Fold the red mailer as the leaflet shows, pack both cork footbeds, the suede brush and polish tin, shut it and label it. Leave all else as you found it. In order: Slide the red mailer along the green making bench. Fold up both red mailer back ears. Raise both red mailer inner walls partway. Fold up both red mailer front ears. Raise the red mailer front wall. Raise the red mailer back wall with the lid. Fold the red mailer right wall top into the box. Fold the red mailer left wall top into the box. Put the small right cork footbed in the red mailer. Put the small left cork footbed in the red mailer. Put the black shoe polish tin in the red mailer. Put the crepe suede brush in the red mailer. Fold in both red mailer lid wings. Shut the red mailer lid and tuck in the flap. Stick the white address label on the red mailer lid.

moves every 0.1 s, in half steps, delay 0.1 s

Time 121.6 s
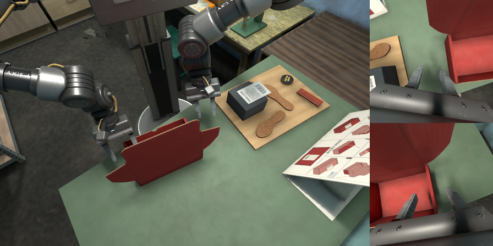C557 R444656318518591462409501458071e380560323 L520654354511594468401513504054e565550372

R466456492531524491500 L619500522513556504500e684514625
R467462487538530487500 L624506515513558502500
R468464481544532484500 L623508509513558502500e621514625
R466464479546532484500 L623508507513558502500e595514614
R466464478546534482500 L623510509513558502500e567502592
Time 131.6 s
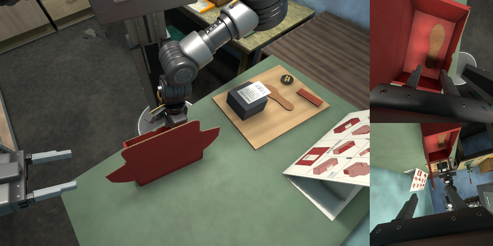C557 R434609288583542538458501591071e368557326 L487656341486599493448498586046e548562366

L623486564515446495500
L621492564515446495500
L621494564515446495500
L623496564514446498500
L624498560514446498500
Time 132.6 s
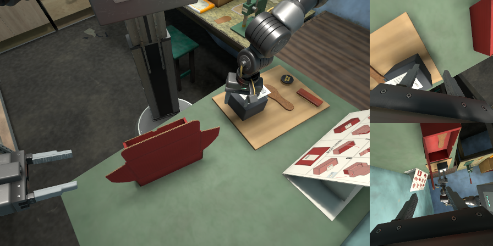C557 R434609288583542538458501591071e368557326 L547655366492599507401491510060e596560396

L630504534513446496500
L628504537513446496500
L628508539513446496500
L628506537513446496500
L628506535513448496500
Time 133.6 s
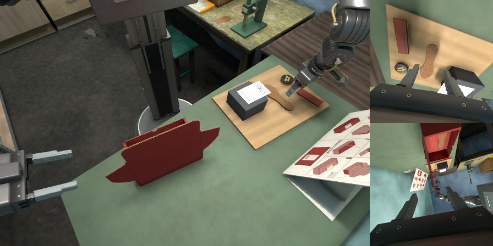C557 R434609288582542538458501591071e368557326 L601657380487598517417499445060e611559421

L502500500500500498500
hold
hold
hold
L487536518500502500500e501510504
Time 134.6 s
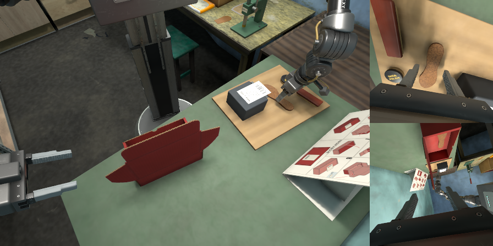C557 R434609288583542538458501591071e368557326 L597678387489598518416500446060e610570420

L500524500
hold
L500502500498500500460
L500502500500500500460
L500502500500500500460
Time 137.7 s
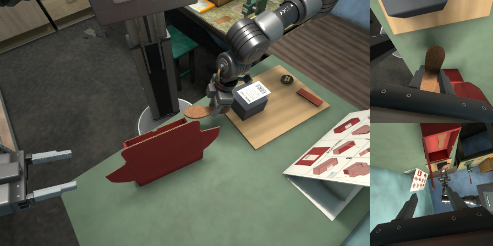C557 R434609288583542538458501591071e368557326 L513654354480598497520501402034e580571383

L378498438500456500500
L377498436500470500500e382502437
L378498438498486500500e377496444
L382506439
L400538450
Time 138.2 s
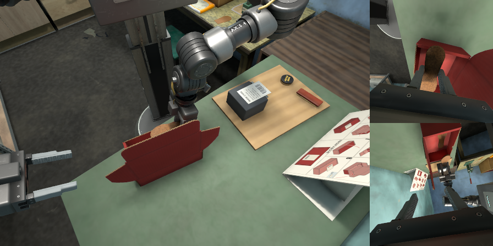C557 R434609288583542538458501591071e368557326 L483654339481598492541500409034e550572369

L422576461
L458610479
L486622492
L504592501
L507552503
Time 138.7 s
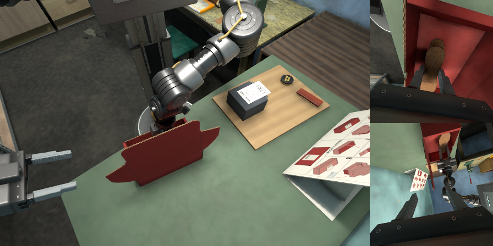C557 R434609288583542538458501591071e368557326 L472677334481598492541500409034e534586370

L504522501500500500500
L502518502500500500511
hold
hold
L502500500
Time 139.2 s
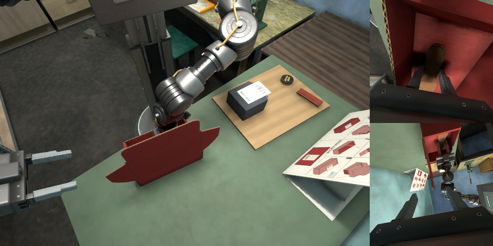C557 R434609288583542538458501591071e368557326 L473680334481598491541500409045e534589370

hold
hold
hold
L509450505e525464490
L522400510
L544374519
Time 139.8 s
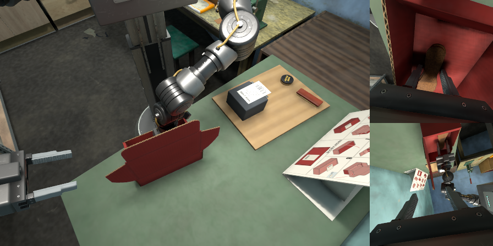C557 R434609288583542538458501591071e368557326 L474675334481598491541500409045e538583369

L562390532
L589424546501508494500
L609456556500518488539e593456521
L622482562499526484500e589444523
L627490563501528482500e586446528
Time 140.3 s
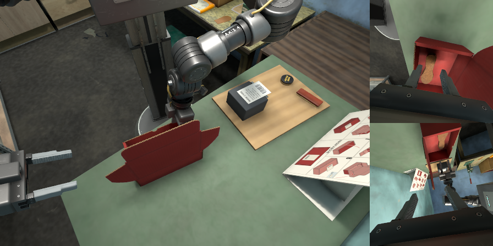C557 R434609288583542538458501591071e368557326 L493655344485599492535497406048e560570371

L629494565501530482500e583454534
L627494567501530480500
L627496567499530480500e574458542
L624498570499530480500e573452544
L620498573499530480500
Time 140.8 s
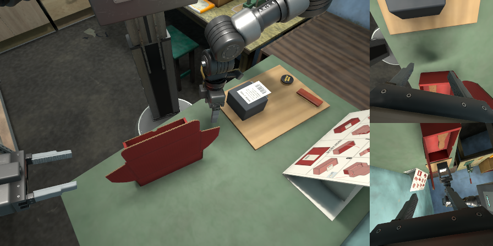C557 R434609288583542538458501591071e368557326 L524654359499600492510492401084e579559381

L619500577501530480500
L617504577501528480500
L619504577499528480500
L617504577499528480500e572494579
L617502577499530480500e570492589
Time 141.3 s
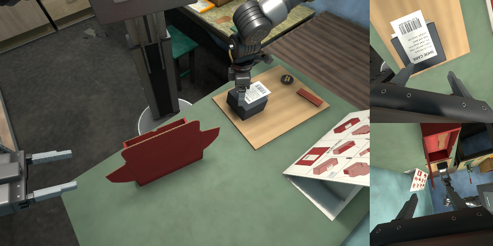C557 R434609288583542538458501591071e368557326 L553654377513599489484491402084e598557398

L615502576499530480500
L617502577501530480500
L616504575499528480500
L616504575499528482500
L617504577499528480500
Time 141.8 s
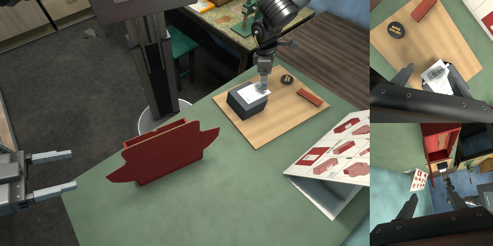C557 R434609288583542538458501591071e368557326 L581655395525595483459495409084e615558429

L615502578499528480500
L608500575499522484500
L599500568500516490500
L569500545
L536500522500504498500
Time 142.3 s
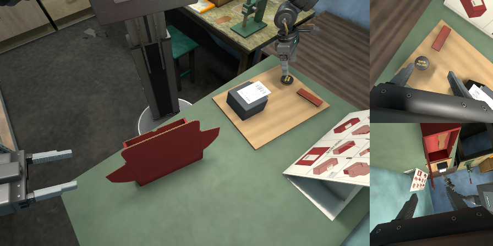C557 R434609288583542538458501591071e368557326 L608656412533592477443500418084e618558472

L511500504
hold
hold
hold
hold
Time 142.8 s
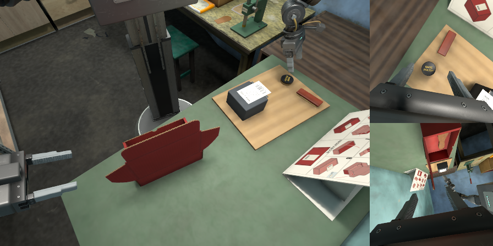C557 R434609288583542538458501591071e368557326 L611656414533591477442500418084e618558475

hold
L500538502
L501578504
L501604506
L501602504e500548467
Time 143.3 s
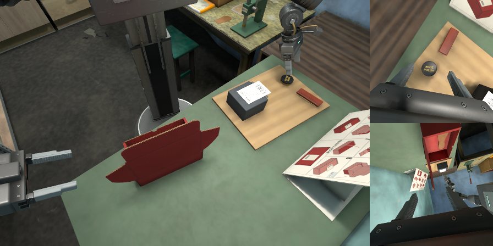C557 R434609288583542538458501591071e368557326 L611665414533592477442501418084e618562470

L501580504498502500500e496544478
L499552504e498528486
L500522500
hold
hold
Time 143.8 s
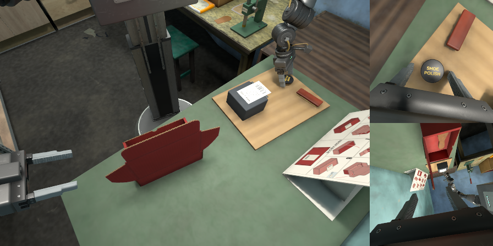C557 R434609288583542538458501591071e368557326 L611680414533591476441500419084e618568466

hold
L500500502500500500460
L498500502500500500460
L498500500500500500460
L500500500500500500460
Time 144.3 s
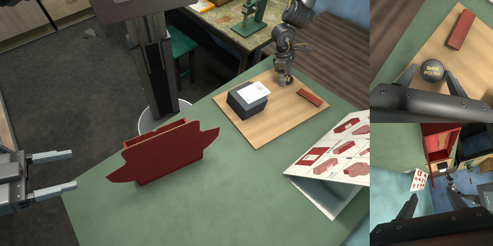C557 R434609288583542538458501591071e368557326 L611680415533591476441500419063e618568466

L500500500500500500460
L500500500500500500490
L500500500500500500490
L500500500500500500490
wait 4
L500488500
L500470500
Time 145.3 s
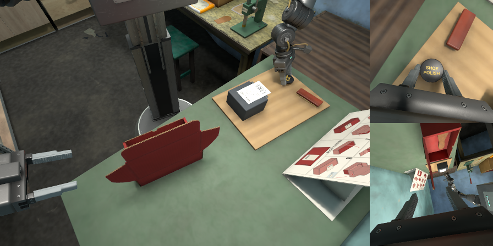C557 R434609288583542538458501591071e368557326 L611680415533591476441500419053e618568467

L500428500
L496390499
L474376488
L449390474
L416432458502504498500
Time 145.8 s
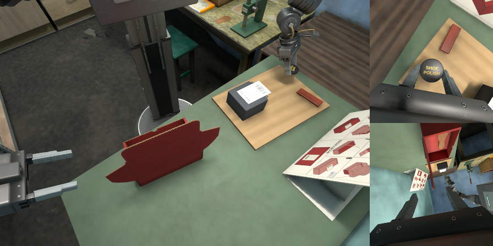C557 R434609288583542538458501591071e368557326 L607659414533591475441499419053e618560473

L393470443502510498500e511512330
L379498436502516500500e492512276
L378504438500518500500e462504247
L383504445500516500500e427506243
L387502446500516500500e390496251
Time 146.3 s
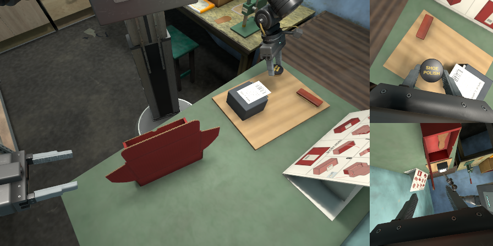C557 R434609288582542538458501591071e368557326 L581653401530591472433500426053e612562422

L387502446500514500500e353488261
L385504443500516500500e323476283
L381502435502516500500e308458318
L382502425502516500500e312440364
L386498416500518500500e351442412
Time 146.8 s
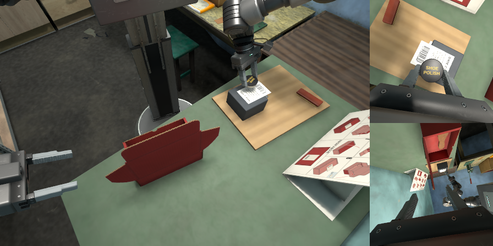C557 R434609288582542538458501591071e368557326 L554654387527591469424500435053e570555375

L391498411500518502500e398458449
L395498407500518502500
L398500404500518502500
L398498402500520502500e455502483
L398498404498518502500
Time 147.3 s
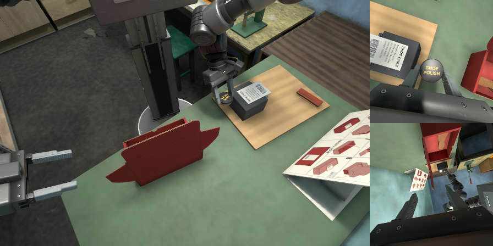C557 R434609288583542538458501591071e368557326 L528654365522591466415501447053e551549367

L396496404498518500500
L399496406498516500500
L401498406500514500500
L402498405
L400498404
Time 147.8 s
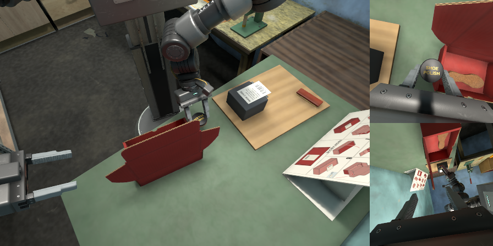C557 R434609288583542538458501591071e368557326 L502654342517591464409501459053e535552364

L400502404e416534494
L410524412e423560499
L432564433e436596507
L456602459e458626517
L483626483e480638528
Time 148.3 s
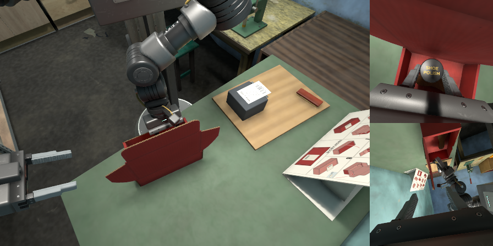C557 R434609288583542538458501591071e368557326 L480661322517592464409501459053e517569365

L500618498e493624532
L507576503e502580524
L505538503
L502518502
L502516502500500500517
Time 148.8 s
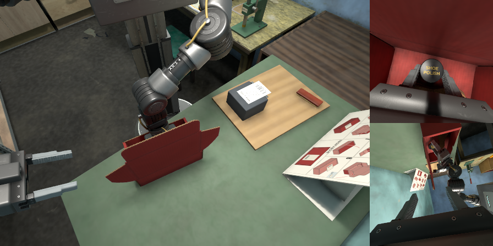C557 R434609288583542538458501591071e368557326 L479680321517591463409500459053e516587369

hold
hold
hold
hold
L500500502
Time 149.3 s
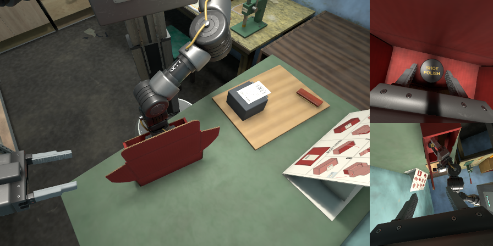C557 R434609288583542538458501591071e368557326 L480682321517591463409500459070e516587370

hold
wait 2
L491452520
L482404540
L485372551498500500500e526424475
L502382559e520402474
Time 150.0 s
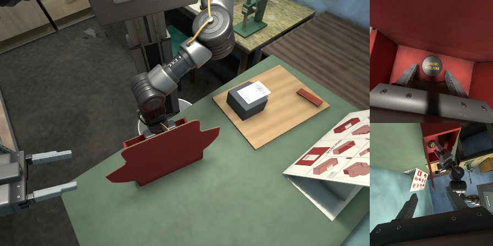C557 R434609288583542538458501591071e368557326 L478670326516591463409500459070e519579367

L543412564502498502500e541386477
L585448571509496503492e573392485
L618476571513494506500e597406497
L626490572515492507500e613432507
L628496571516492509500e629456520
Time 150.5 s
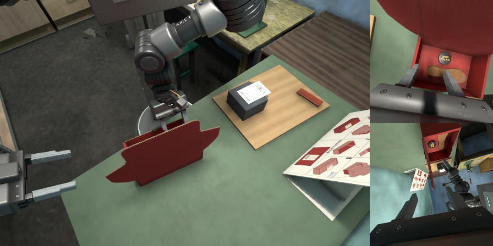C557 R434609288583542538458501591071e368557326 L493655341515593467410499457062e537556364

L624494570516492509500e642478532
L623494568516492509500e651494549
L625498564518492509500e653504563
L627500555516492509500e647500576
L632500548516494509500
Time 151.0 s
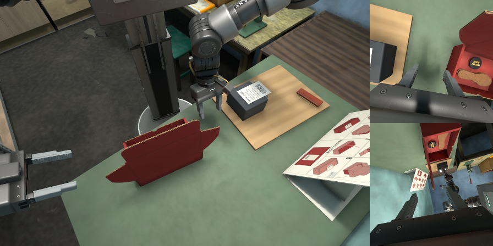C557 R434609288583542538458501591071e368557326 L524654357509598480413498451062e573554376

L633500540516494509500
L634500536516492509500
L633502530514492508500
L635502531514492508500e580488598
L635502531514494508500e564486590
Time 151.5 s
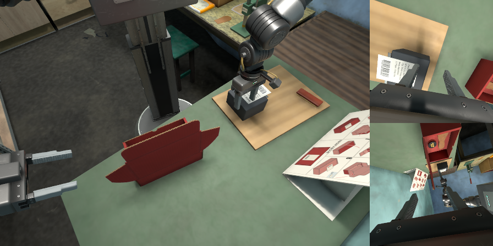C557 R434609288583542538458501591071e368557326 L556654365502600493416498446062e600552401

L631502530514494510500
L633502530516492509500
L631504532516492509500
L633502532514494508500
L635502531514494508500
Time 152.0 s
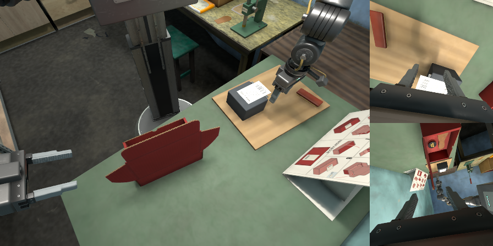C557 R434609288583542538458501591071e368557326 L589655372494600505420498441062e610551418

L633500530514494508500e509518519
L631502530514492508500
L625502529511494506500
L616502525
L580500515504500499500
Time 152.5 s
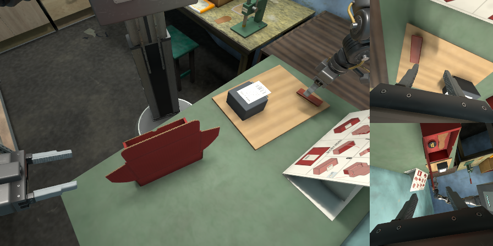C557 R434609288583542538458501591071e368557326 L621655379486598515423499436062e610555417

L544500509
hold
hold
hold
hold
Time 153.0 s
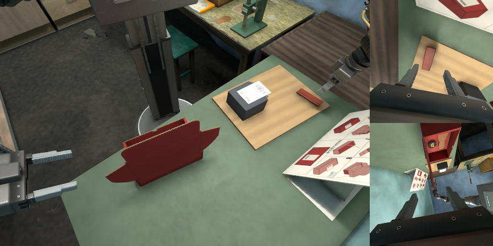C557 R434609288583542538458501591071e368557326 L629655380487598516423500436062e609556415

hold
L496524513
L490550526500502500500e508538523
L490570536e508546525
L491572530500502502500
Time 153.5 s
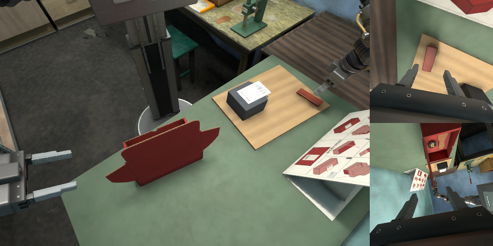C557 R434609288583542538458501591071e368557326 L627663384487598516422500437062e610562418

L496572521
L495570509
L498560502
L498544500
L500524502
